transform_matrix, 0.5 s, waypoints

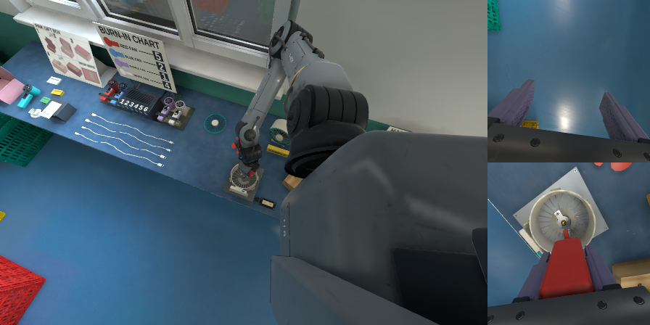R 160 -341 193, 1 -1 -100, -63 -78 0, 46. L 327 358 198, 13 -2 -99, -44 -90 -4, 94. Base. Head -86 69. Camera 164 -56 1014, 3 -36 -93, -100 -7 0
right matrix: 0.776 -0.631 0.011 0.160 -0.631 -0.776 -0.010 -0.341 0.015 0.001 -1.000 0.193; gripper: 0.046
left matrix: 0.888 -0.441 0.128 0.327 -0.442 -0.897 -0.024 0.358 0.126 -0.035 -0.991 0.198; gripper: 0.094
base: 0.000 0.000 0.000
head: -1.499 1.200

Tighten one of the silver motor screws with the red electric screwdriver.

right matrix: 0.775 -0.632 0.016 0.160 -0.632 -0.775 -0.014 -0.341 0.021 0.000 -1.000 0.188; gripper: 0.037
left matrix: 0.888 -0.441 0.128 0.327 -0.442 -0.897 -0.024 0.359 0.125 -0.035 -0.991 0.198
